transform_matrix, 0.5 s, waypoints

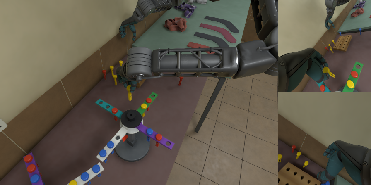R 282 -210 248, 0 0 -100, 57 -82 0, 60, tips 15 9 124, 21 84 125, 4 84 125, -12 85 122. L 476 229 306, 0 0 -100, -1 100 0, 18, tips 15 -31 124, 24 -64 125, 6 -64 125, -10 -43 56. Base. Camera 669 667 797, -32 -59 -74, -89 46 2
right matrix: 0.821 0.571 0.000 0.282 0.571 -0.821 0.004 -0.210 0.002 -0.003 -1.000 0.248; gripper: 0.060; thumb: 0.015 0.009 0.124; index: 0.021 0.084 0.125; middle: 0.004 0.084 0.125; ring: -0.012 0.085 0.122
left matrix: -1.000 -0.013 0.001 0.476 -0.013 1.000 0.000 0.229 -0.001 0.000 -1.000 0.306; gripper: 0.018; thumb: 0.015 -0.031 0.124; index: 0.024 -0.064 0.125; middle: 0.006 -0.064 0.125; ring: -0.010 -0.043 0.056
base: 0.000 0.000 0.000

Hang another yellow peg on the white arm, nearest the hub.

right middle: 0.004 0.085 0.125; ring: -0.013 0.085 0.122
left matrix: -1.000 0.002 0.003 0.561 0.002 1.000 0.004 0.318 -0.003 0.004 -1.000 0.325; gripper: 0.004; thumb: 0.014 -0.038 0.122; index: 0.023 -0.061 0.124; middle: 0.006 -0.059 0.124
